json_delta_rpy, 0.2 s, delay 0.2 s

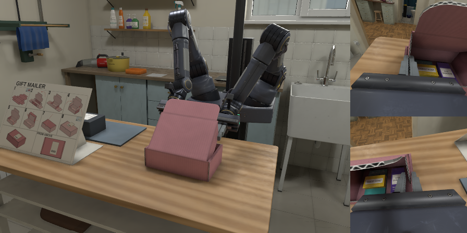R 607 -155 119, 81 -4 -58, -6 -100 -2, 14. L 609 67 117, 96 -3 -29, -2 -100 2, 2. Base. Camera 1515 272 498, -88 -36 -32, -39 92 1

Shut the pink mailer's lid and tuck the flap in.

{"right": {"position": {"x": -24.2, "y": -7.8, "z": 19.4}, "rotation": {"roll": -1.5, "pitch": 1.0, "yaw": 2.0}, "grip": 0.49}, "left": {"grip": 0.00}}
